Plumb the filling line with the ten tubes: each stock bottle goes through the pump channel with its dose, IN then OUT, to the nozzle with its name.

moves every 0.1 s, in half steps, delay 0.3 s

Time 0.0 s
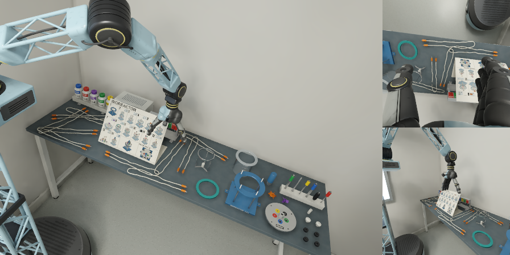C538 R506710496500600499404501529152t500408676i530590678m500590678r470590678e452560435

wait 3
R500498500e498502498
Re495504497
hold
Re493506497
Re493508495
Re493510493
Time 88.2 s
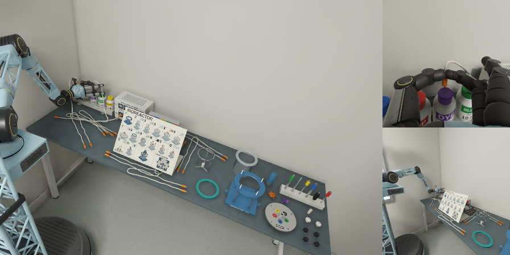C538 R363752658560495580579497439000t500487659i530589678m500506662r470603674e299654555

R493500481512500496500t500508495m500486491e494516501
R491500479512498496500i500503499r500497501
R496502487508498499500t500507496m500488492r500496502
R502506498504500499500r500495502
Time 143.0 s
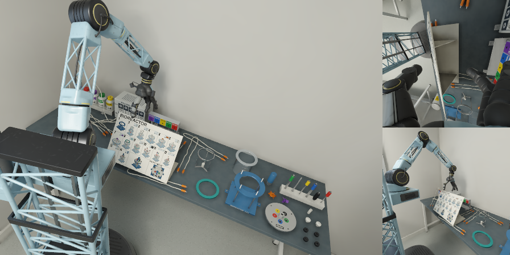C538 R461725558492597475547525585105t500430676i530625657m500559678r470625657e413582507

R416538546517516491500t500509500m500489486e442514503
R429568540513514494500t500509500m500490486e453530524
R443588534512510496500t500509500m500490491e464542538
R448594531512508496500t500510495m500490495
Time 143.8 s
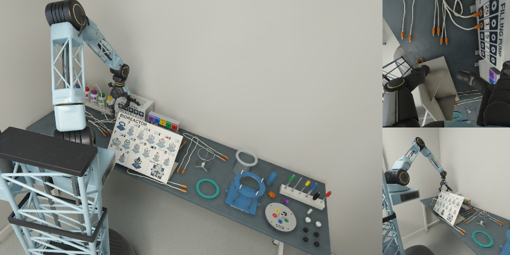C538 R427744578502600497566501575058t500450675i530625657m500531661r470625657e390590511

R479596520508504499500t500508495m500495500
R496586513t500507499
R506570509t500506500m500498500
R505554507t500505501
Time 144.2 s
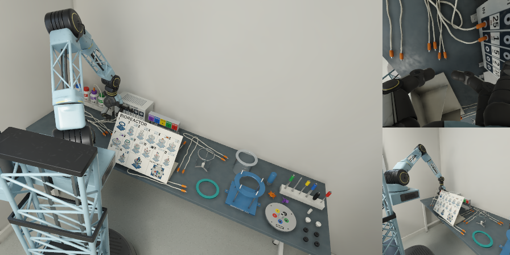C538 R418762584505600503571494571034t500463661i530625657m500521660r470625657e383602521

R503532504t500506500
Rt500505500
R502500500t500505500
Rt500505500
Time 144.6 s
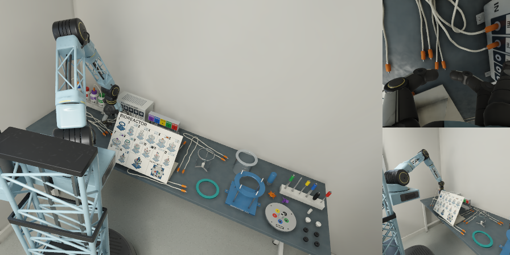C538 R416779587506600505571492570023t500471657i530625657m500518660r470625657e386613530

Rt500501500m500499500
R497506496500494500500m500501500
R492514491502484500500t500501500
R488522488504474499500t500502500m500501500
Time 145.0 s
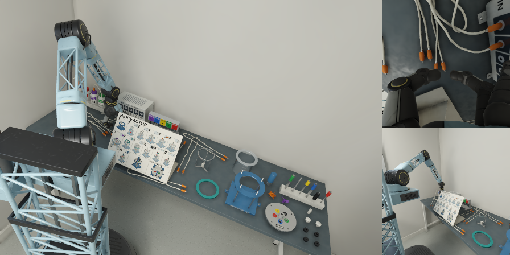C538 R417782587505600505571492570018t500476658i530625657m500518660r470625657e387614530

R487526484504468497500
R487528482504468497500
R485530482504468497500
R487534484504472499500
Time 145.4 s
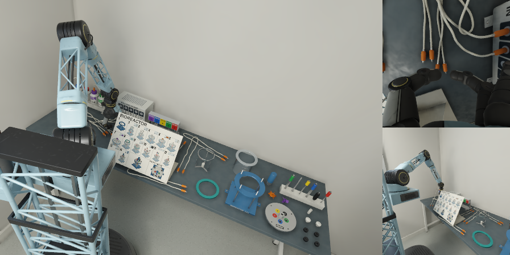C538 R415784586505600507566491575017t500478658i530625657m500518660r470625657e389614531

R490538489502480500500
R495538495502490500500
R497532496m500499500
R502522498500500500500t500504500m500496500
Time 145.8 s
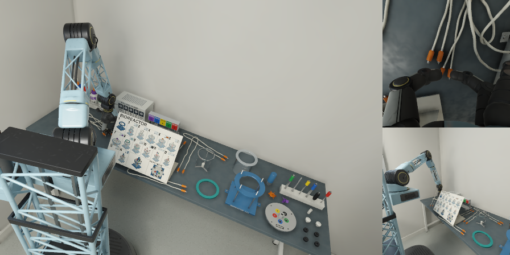C538 R412791582505599511544488589016t500479658i530625657m500518660r470625657e395616534

R502514500t500505500m500495500
Rm500495500
R500504500t500504500m500496501
Rt500503500m500496501
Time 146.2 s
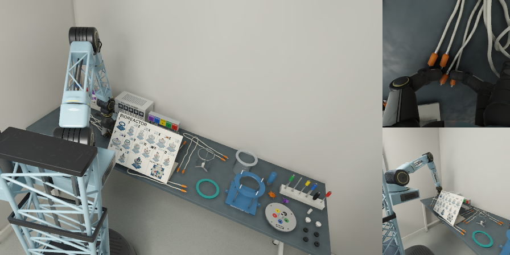C538 R412798581505599512539487591014t500480658i530625657m500517660r470625657e397621537

Rt500499500m500499500
R500504500t500502499i500496503m500496498r500496503
Rt500503498i500494505m500495497r500493506
Ri500493506r500493506
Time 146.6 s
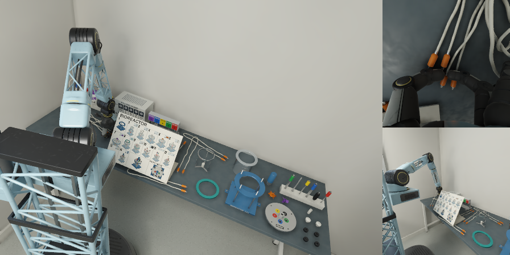C538 R411799581505599512539487591005t500484658i530625657m500512660r470625657e397621537

Rt500503499i500492506m500495498r500492506
Rt500504499i500492506m500495498r500492506
Ri500492506m500494498r500492506
Rt500505498i500492505m500493497r500492505
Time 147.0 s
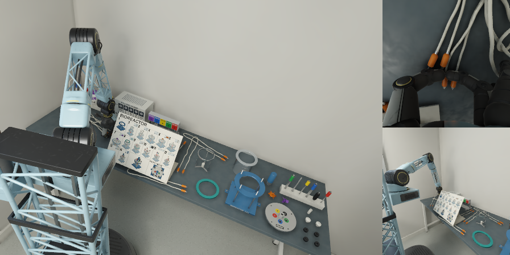C538 R411799582505599512539487591000t500486657i530620661m500509658r470619661e397622537

R500500500t500504499m500494498
R500496500t500502499i500499500m500497499r500500499
R500492498i500505497r500506496
Rt500503499i500507495m500496498r500508495
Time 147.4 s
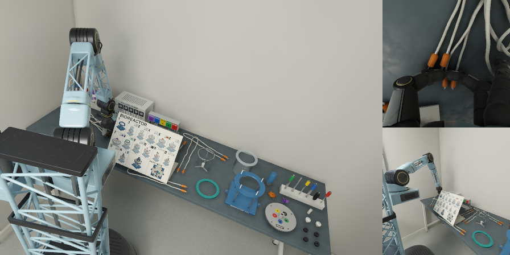C538 R411799582505599512539487591000t500486657i530612667m500508659r470611667e397622537

R500498500i500506496
Ri500502499m500495498r500502499
Rt500504498i500499501m500494497r500499501
R500498500i500497502r500497502
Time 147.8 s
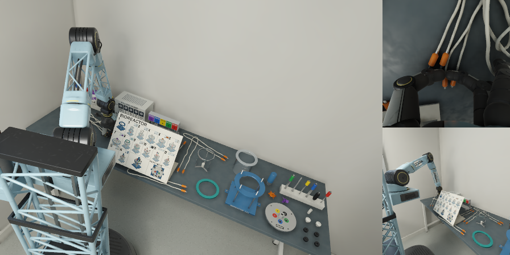C538 R411798581505599512539487591000t500487657i530612667m500508659r470612666e397621537

R500494500t500505497i500496503m500493496r500496503
R500490500i500496503m500492495r500496503
R500488500t500506497i500496503m500491495r500496503
R500488500m500490495
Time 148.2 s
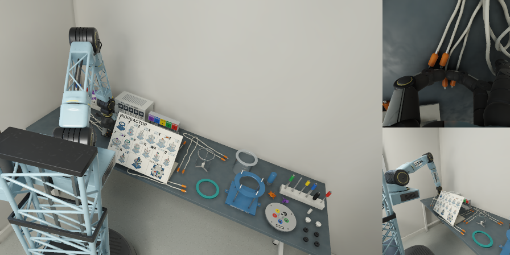C538 R411798581505599512539487591000t500487658i530613666m500508660r470613666e397621537

R500488500
R502488500t500507496i500498501m500489494r500498501
R502488500t500508496i500497501m500488493r500498501
R500488500t500509495i500497502m500487492r500497502
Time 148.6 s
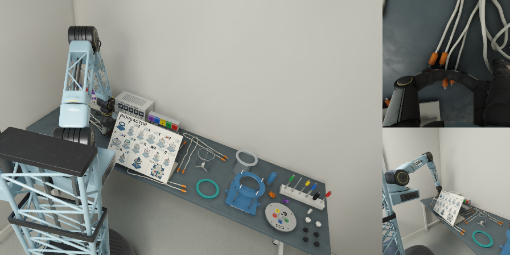C538 R411796581505599512539487591000t500487658i530609669m500508660r470609669e397619536

R500488500i500495502m500486492r500496502
R500488500t500510494i500494503m500485491r500496502
R500488500
R500488500t500511494i500496502m500484490r500495502
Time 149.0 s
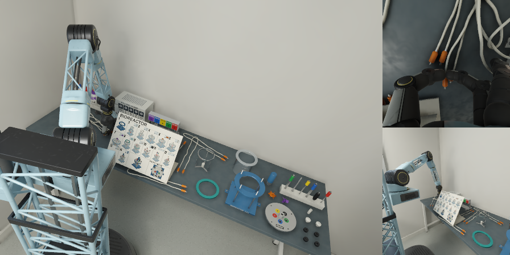C538 R411793582505599512539487591000t500487658i530606671m500508660r470607670e396617535

R500488500i500496502m500483489r500494503
R500488500
R500492500t500511493i500496502r500496502
hold
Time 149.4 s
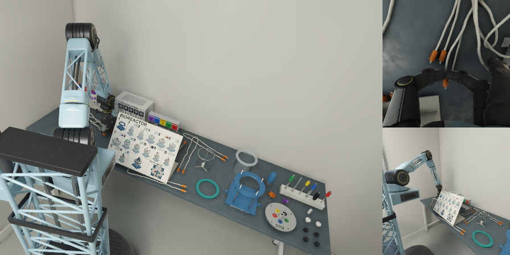C538 R411791582505599512539487591000t500488658i530600674m500508660r470602673e395615533

Rt500512493m500481488r500498501
Rt500512492m500480487r500498501
Rt500513491m500479486
R500484500t500514491
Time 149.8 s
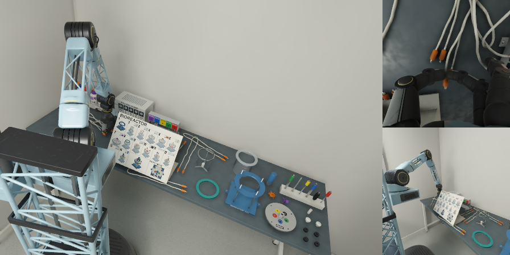C538 R411789582505599512539487591000t500488658i530596676m500509660r470596676e395614532

R500464500m500478485
R493446507506504501500m500477484
R481440519516512501500t500515490
R464442540529522505500t500516489m500475482
R448446557540530508500
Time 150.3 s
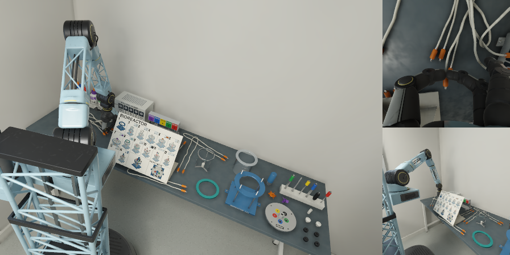C538 R411786582505599512539487591000t500488658i530595676m500509661r470595676e394611531

R442450566546534511500t500517489i500501500m500474481r500502499
R438452569549534512500t500517488i500503499m500473480r500503498e569488501
R439450571549534514500i500504498r500504498
R439450571549534516500t500518488m500472479r500504498
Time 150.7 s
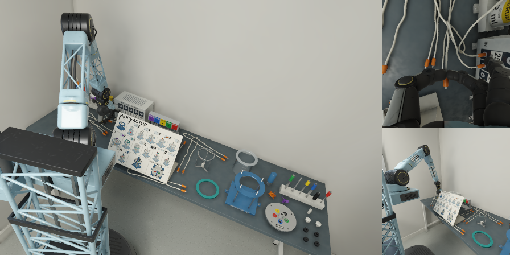C538 R404773590505595530553472580000t500488658i530595676m500509661r470595676e397601524

R435452571549532516500t500518487m500471478
R433452572551530516500t500519487
R435454571551528516500t500519486m500470476
R435454571551528516500
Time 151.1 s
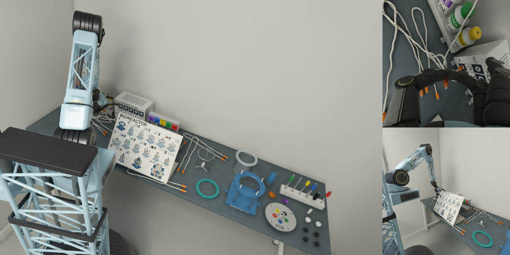C538 R391762605508580560574455550000t500488658i530599675m500509661r470598674e406601525

R435454573551526516500t500520485i500499500m500469475r500499500
R435456573551524514500
R433460576553524512500t500521485i500499501m500468474r500498501
R432466578555524511500
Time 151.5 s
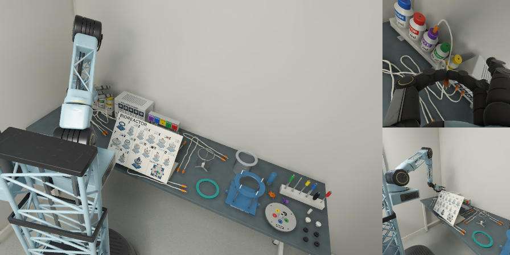C538 R378751621516556581586452516000t500489658i530599674m500509661r470600674e401608530

R433480576554520509500t500521484i500498501m500466473r500498501
R439494573552516508500
R444502568550514506500t500522483i500498501m500465471r500498501e412628518
R449508559545510505500e399624502
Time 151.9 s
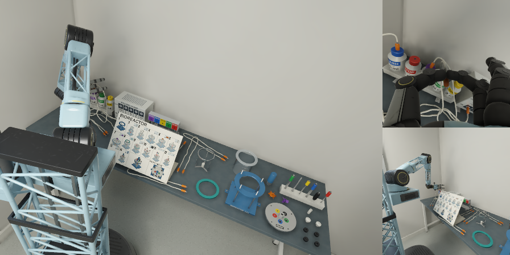C538 R364741638528526593591461483000t500489658i530599675m500509661r470598674e388624537

R452512552543506503500e399622490
R455514550539506502500i500498501m500465470r500499501e413628486
R465530544533504501500e437634488
R476550536525502502500
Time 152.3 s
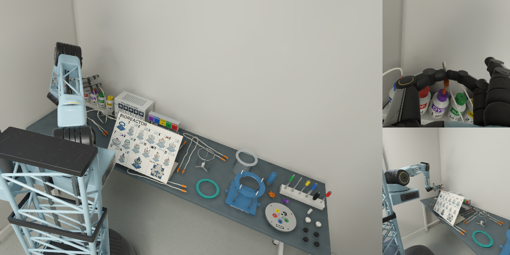C538 R353740652538495592589475462000t500489659i530596676m500509661r470596675e371648540

R490556526514498500500
R501548516506498499500
R501532508
hold
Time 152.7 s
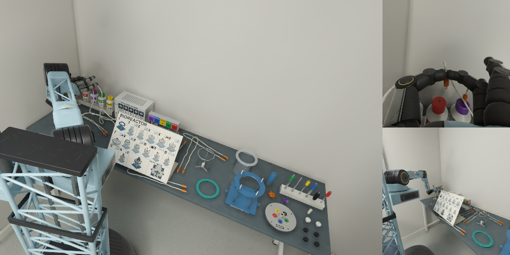C538 R345745661542475587588487454000t500489659i530595676m500509661r470595676e358675538

hold
hold
hold
hold
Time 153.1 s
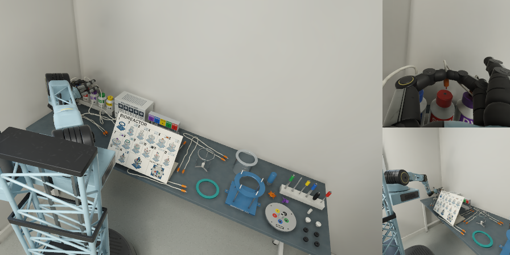C538 R345752664541472587588488454000t500489659i530595676m500509661r470596676e357686538

hold
hold
R502500498499500506500t500520485i500499500m500468475r500498501
R501498494496500513500t500517488m500472480
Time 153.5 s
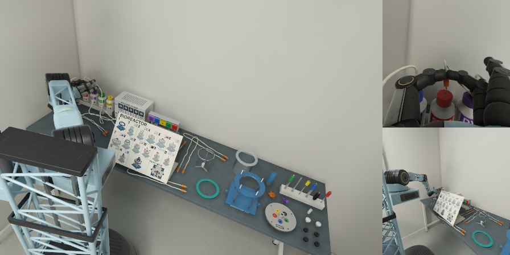C538 R345752664541472587588488454000t500489659i530595676m500509661r470596676e358686538

R499496492495500517500t500515489m500475482
R498498490495500517500t500514490m500477484r500499500
R498500490496500515500t500513491m500479485
R499498492496500515500t500513492m500480487
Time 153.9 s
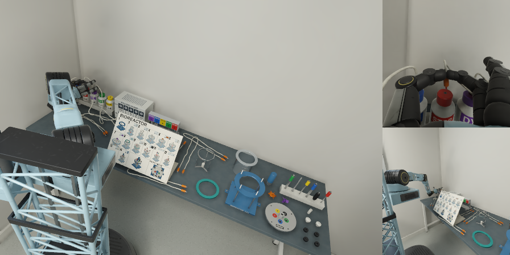C538 R345752663542474587588490454000t500489659i530594677m500509661r470595676e358683538

R502502500t500512492
R505504507m500481487
R508512511m500481488r500501500
R506510511m500482488
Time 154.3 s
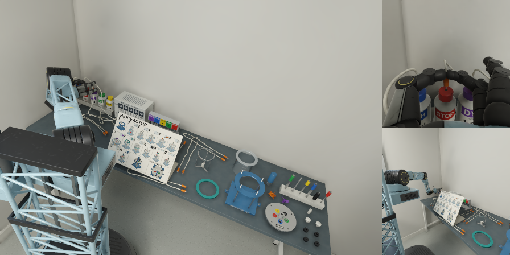C538 R345752661544482588589499455000t500488659i530594676m500509661r470594677e359677539

R505510507t500511493
R505510503
R504508499
R506508497
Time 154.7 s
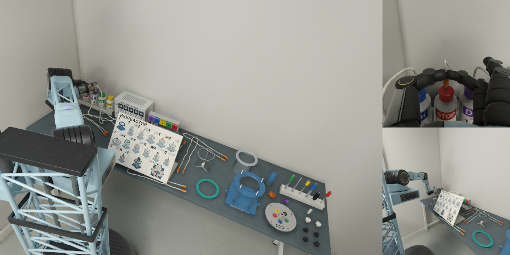C538 R346754663545484588589501455000t500488659i530594676m500508661r470595677e360680540

R506508497
R506508497
R506512497500500502500
R504514497
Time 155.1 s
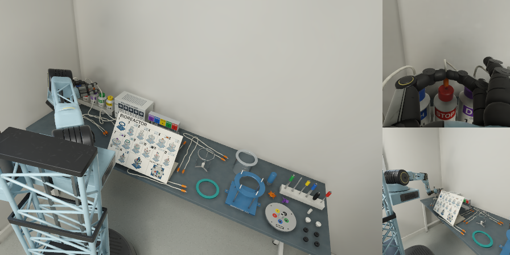C538 R346755663545484588589500454000t500488659i530594676m500508661r470594677e360681540

hold
hold
R502518498496498499500t500517488i500504499m500475481r500503498
R502524498491498497500t500523482m500466471
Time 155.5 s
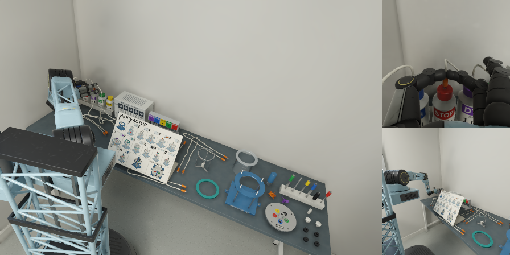C538 R347755663546484588589501454000t500488659i530594676m500508661r470595677e360681540

R503528495489500498500i500501499m500465470r500501499
R503534493487500496500t500524481i500498500r500499501
R503536493m500465469r500498501
R503532493
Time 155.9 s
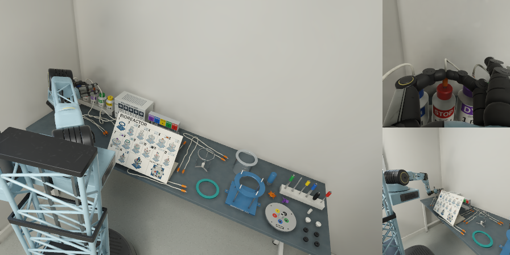C538 R347756663545485588589498454000t500488659i530597676m500508661r470597675e361680540

hold
hold
R502516498498500500500t500524481i500501500m500466470
R502502500t500515487i500510496m500477481r500509496
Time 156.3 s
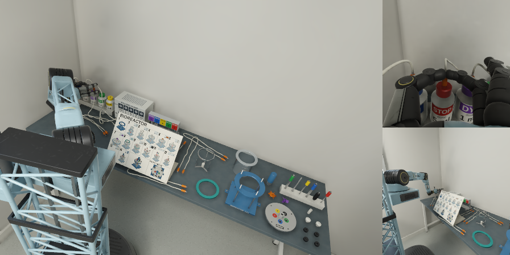C538 R347757663545488588589496454000t500488660i530595676m500507662r470596675e361680540

R502496500500498500500t500501496i500522488m500497494r500517491
Rt500493499i500522486m500509498r500521487
R500496498t500492499i500520485m500511499r500518488
Rt500491500m500512501r500512490
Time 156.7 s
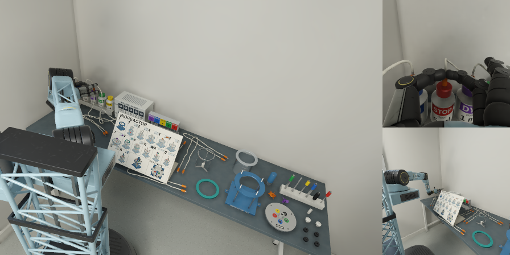C538 R347757663545488588589496454000t500488660i530598675m500507662r470598675e361679540

R500498500t500495499i500509492m500505501r500508493
R498498500t500499499i500505496r500504496
R497498496t500501500i500503497
R491498479496500501500
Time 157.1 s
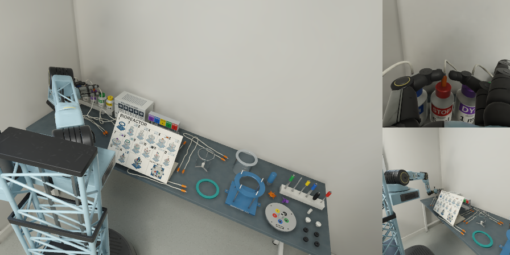C538 R347757663545488589589496455012t500481658i530620661m500517660r470621660e361678540

R486496462490502500500i500501499
R483488444476502502500e512420500
R488480437460502504500e533386505
R495468444446502505500e566370509
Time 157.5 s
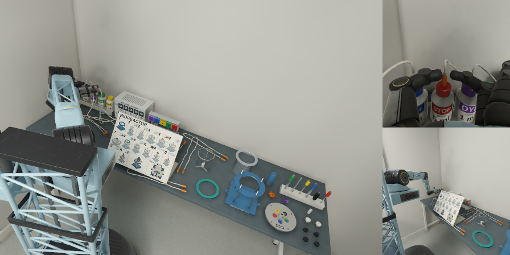C538 R347756662545488589589496455015t500480658i530624658m500518660r470620661e361676540

R497460454438502506500e582376509
R496454464434502507500
R495448466430500507500
R496444472430498507500
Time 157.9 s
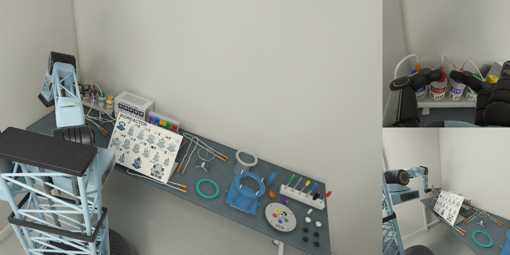C538 R344753649546513588589486456015t500480658i530625657m500518660r470621661e367655541

R499442484434500507500
R501442492438500506500
R501442494440500508500
R509448490440500508500
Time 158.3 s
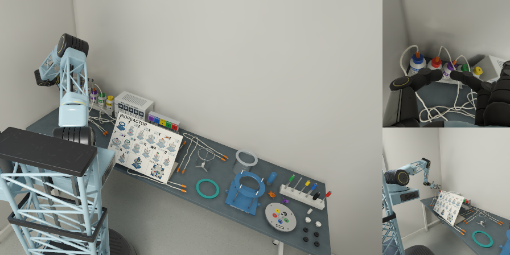C538 R343745642545549575589472465015t500480658i530625657m500518660r470621661e383633539

R536478474449498508500
R566512457461496510500
R585532448473494508500
R590540445479494507500
